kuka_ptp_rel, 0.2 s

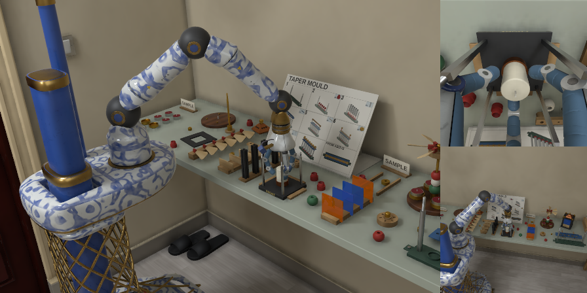R joints 49 44 9 93 -8 44 -98, 432 -342 66, 0 1 -100, 49 87 1, 46, tips 0 -30 147, 27 16 147, -26 15 147. Torso joints 532. Base. Camera -662 -1449 891, 55 72 -42, 77 -63 -8

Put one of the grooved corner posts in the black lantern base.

PTP_REL {A1 0.20, A2 -1.61, A3 0.28, A4 -0.11, A5 0.25, A6 1.71, A7 -0.17}
GRIP(45.6)
